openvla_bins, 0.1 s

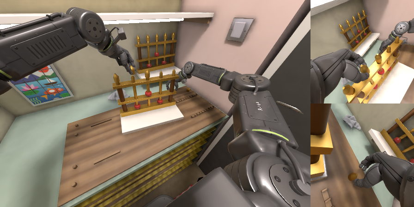R 118 -95 735, 0 74 67, -84 -36 40, 34, tips 13 16 104, 20 63 105, 5 62 105, -9 34 55, -18 33 50. L -102 -143 445, 34 71 61, -5 66 -75, 17, tips 13 -24 104, 20 -54 105, 5 -54 105, -8 -35 47, -18 -35 43. Base. Camera 490, 0 -74 -67

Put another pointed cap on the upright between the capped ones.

128 128 128 128 128 128 107 128 128 128 128 128 128 128 128 128 128 128 128 128 128 128 128 128 128 128 128 128 9 128 128 128 128 128 128 128 128 128 128 128 128 128 128 128 128 128 128
